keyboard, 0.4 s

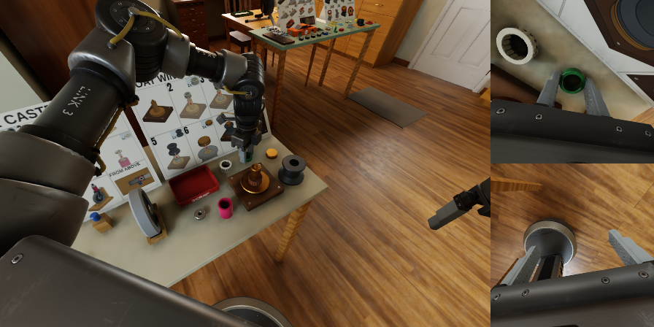R 414 347 146, 0 100 0, 95 0 -31, 110. L 5 491 481, 0 100 0, 53 0 85, 38. Base. Head 18 48. Camera 1287, 0 74 67, 100 0 0

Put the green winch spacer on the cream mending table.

L> s1 z20
